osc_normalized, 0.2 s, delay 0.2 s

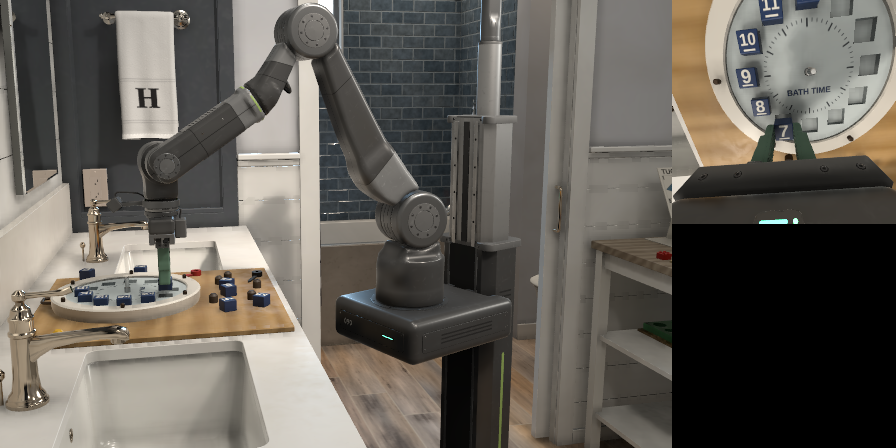R 529 -194 973, 0 0 -100, -43 -91 0, 25. Base. Camera 1070 1091 1315, -59 -79 -17, -80 60 0

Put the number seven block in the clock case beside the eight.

[0.002, -0.001, -0.006, 0.000, 0.000, 0.000, 0.99, 0.000, 0.000, 0.000]
